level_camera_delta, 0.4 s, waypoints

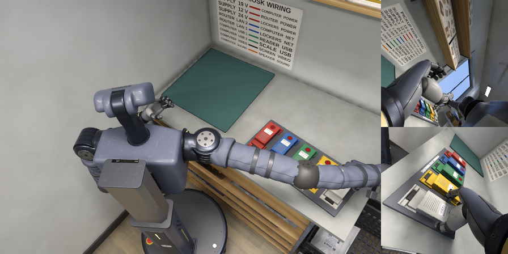R 464 1107 465, 0 100 0, -69 0 73, 65, tips 15 6 124, 24 86 126, 6 87 125, -10 41 65, -22 40 58. L -242 872 734, 71 -38 -60, -49 34 -80, 52, tips 15 -14 124, 21 -80 125, 4 -80 125, -12 -81 122, -27 -83 109. Base. Camera 1154, -12 80 58, 99 15 0

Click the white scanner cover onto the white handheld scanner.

R491460506500500500499t500499500i500500500m500500500r500499501l501499502 L500500500t500501500i500500500m500500500r500500500l499499501
